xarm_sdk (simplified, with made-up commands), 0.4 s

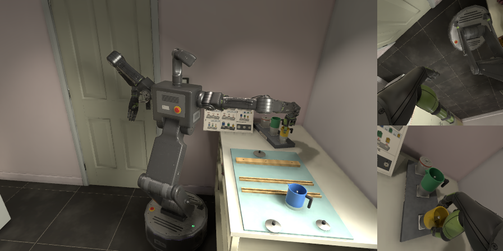R 364 -667 127, 0 0 -100, 100 2 0, 47, tips 15 15 124, 24 77 125, 6 77 125, -10 40 58, -22 41 53. L 24 379 162, -88 -37 -30, -21 -25 94, 96, tips 15 12 123, 21 -106 124, 4 -106 125, -13 -107 122, -28 -104 102. Base. Camera -1175 -651 785, 82 39 -42, 44 -90 2
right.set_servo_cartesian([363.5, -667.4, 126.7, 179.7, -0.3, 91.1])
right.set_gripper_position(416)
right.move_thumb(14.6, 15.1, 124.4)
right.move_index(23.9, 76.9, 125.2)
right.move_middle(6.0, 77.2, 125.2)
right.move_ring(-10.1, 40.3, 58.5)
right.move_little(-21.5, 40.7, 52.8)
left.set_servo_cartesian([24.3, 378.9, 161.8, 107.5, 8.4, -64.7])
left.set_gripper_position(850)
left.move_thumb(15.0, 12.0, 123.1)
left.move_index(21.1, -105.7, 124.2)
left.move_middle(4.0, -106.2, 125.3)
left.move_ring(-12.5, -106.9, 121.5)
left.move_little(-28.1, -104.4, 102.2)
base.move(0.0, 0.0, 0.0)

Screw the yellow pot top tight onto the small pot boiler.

right.set_servo_cartesian([362.9, -665.2, 125.4, 180.0, -0.6, 62.0])
right.set_gripper_position(291)
right.move_thumb(16.5, 28.1, 122.5)
right.move_index(22.9, 68.9, 124.3)
right.move_middle(6.0, 70.2, 124.2)
right.move_ring(-10.1, 42.6, 56.7)
right.move_little(-21.1, 41.0, 52.1)
left.set_servo_cartesian([24.4, 378.8, 161.8, 107.4, 8.4, -64.7])
base.move(0.1, 0.1, 0.0)
